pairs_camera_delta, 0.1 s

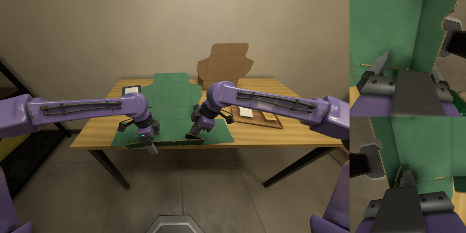R 79 73 508, -34 69 64, -3 -68 73, 0. L -87 112 521, 21 72 66, 2 67 -74, 93. Base. Head -1 43. Camera 455, 0 -73 -68

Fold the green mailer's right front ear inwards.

R: position x=-9 y=+13 z=-5 rotation rx=-0.2 ry=-0.1 rz=+0.1 | L: position x=+0 y=+8 z=+8 rotation rx=-2.2 ry=+0.3 rz=+0.0 grip=+1 | base forward=+0 left=+0 turn_left=+0.0
